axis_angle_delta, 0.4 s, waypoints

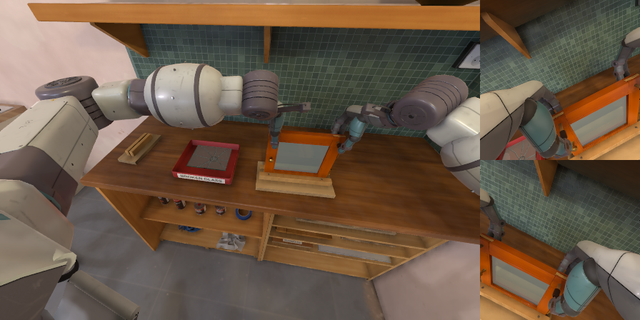R 689 -106 244, 7 19 -98, 96 25 11, 56, tips 21 17 153, 30 94 155, 6 93 154. L 634 105 244, 17 -14 -98, -97 -22 -13, 58, tips 21 -15 153, 30 -94 155, 6 -92 154. Base. Head 22 43. Camera 113 31 606, 68 27 -69, 37 -93 0

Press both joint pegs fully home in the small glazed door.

right position: 0.0 0.0 0.0; gripper: 4.9; thumb: 0.0 -0.1 0.0; index: 0.0 -1.0 0.0; middle: 0.0 -0.8 0.0
left position: 0.0 0.0 0.0; gripper: 4.8; thumb: 0.1 -0.7 0.0; index: 0.0 0.7 -0.1; middle: 0.0 0.3 -0.1
base: 0.0 0.0 0.0
